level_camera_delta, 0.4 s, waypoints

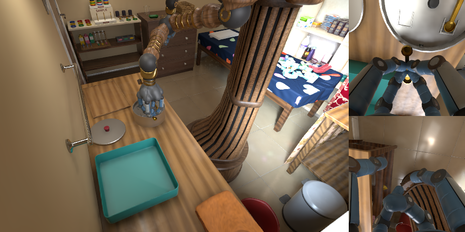R -55 579 1524, -13 99 3, 97 14 -19, 19, tips 0 -64 179, 23 0 179, 0 -26 113, -22 -1 179. L -114 667 750, -1 100 -9, 16 9 98, 3, tips 0 12 175, 11 -2 176, 1 -11 176, -11 3 175. Base. Camera 798, 1 67 74, 100 -1 0

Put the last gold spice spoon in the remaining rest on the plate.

R500500500500500500499t500500500i500500500m500500500r500500500 L443499578500513501497t500483489i473502480m499527479r527497480 B500500500
